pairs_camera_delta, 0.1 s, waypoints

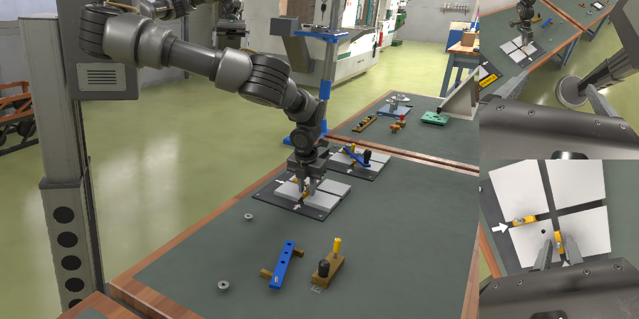R 211 95 1244, 12 80 59, 83 24 -49, 27. L -36 -423 1483, -4 88 -46, -100 -5 -1, 110. Base. Camera 610, 4 -92 -40

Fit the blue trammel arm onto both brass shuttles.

R: position x=+0 y=-6 z=-2 rotation rx=+0.4 ry=+0.0 rz=+0.1 | L: position x=+0 y=+0 z=+0 | base forward=+0 left=+0 turn_left=+0.1
